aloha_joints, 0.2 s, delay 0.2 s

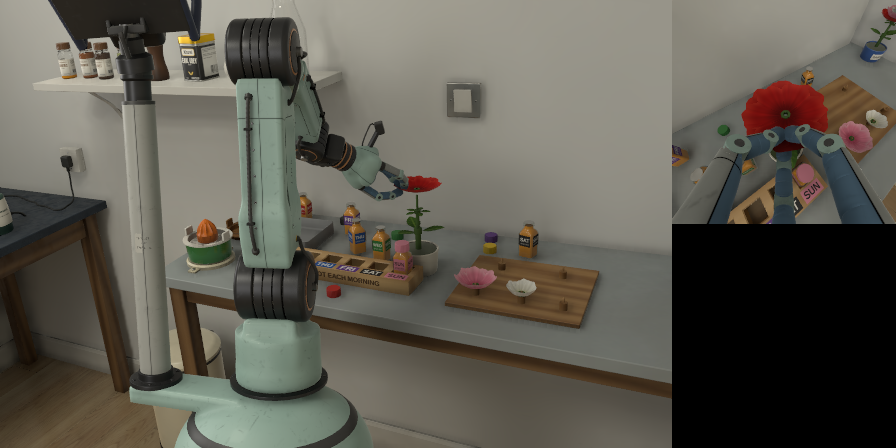R joints -8 -11 133 96 -43 59, 422 -107 215, 57 -59 -57, -82 -39 -41, 1, tips 0 -6 146, 7 4 146, -9 5 147. Torso joints 149. Base. Camera -973 -440 702, 88 31 -37, 30 -95 -7
[-0.144, -0.189, 2.317, 1.679, -0.749, 1.024, 0.01, 0.000, -0.006, 0.146, 0.007, 0.004, 0.146, -0.009, 0.005, 0.147, 0.149, 0.000, 0.000, 0.000]

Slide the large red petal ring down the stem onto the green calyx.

[-0.144, -0.175, 2.331, 1.653, -0.737, 1.071, 0.00, 0.000, -0.002, 0.144, 0.002, 0.001, 0.143, -0.003, 0.002, 0.144, 0.149, 0.000, 0.000, 0.000]
